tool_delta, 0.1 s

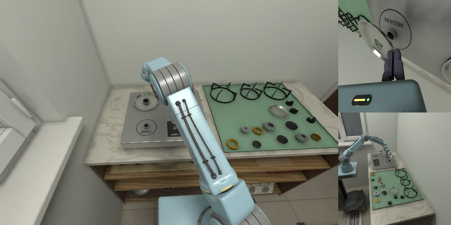R 28 539 660, 60 78 19, -74 63 -24, 1. Base. Camera 1542, 0 73 68, 100 0 0

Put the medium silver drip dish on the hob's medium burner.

R500504505501500500499
